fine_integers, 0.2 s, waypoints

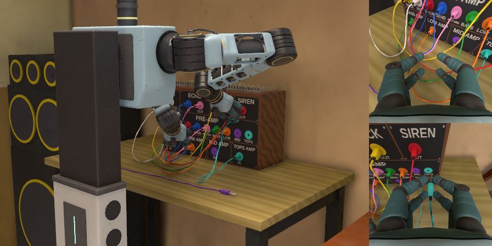R 493 -81 229, 82 2 -58, 1 -100 -1, 7, tips 19 -11 131, 19 12 131, -19 12 131, -19 -12 131. L 403 109 122, 74 44 -51, 53 -85 3, 24, tips 19 20 131, 19 -20 131, -19 -20 131, -19 20 131. Base. Camera -918 -1090 511, 74 65 -18, 66 -75 0
49256,-8121,22887,-27776,-92,-14366,684,1858,-1146,13111,1857,1158,13129,-1857,1183,13124,-1857,-1181,13124,40270,10941,12223,-24294,-7217,-13979,2377,1851,1995,13124,1857,-2002,13097,-1857,-2009,13124,-1857,1993,13121,0,0,0

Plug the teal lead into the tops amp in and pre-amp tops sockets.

52923,-8045,19914,-27796,-46,-14438,685,1859,-1147,13108,1857,1164,13125,-1857,-1917,11324,-1857,1818,11328,38584,17705,11780,-22677,-9366,-12753,2403,1851,1994,13144,1857,-2004,13154,-1857,-1987,13120,-1857,1968,13114,4,-3,1
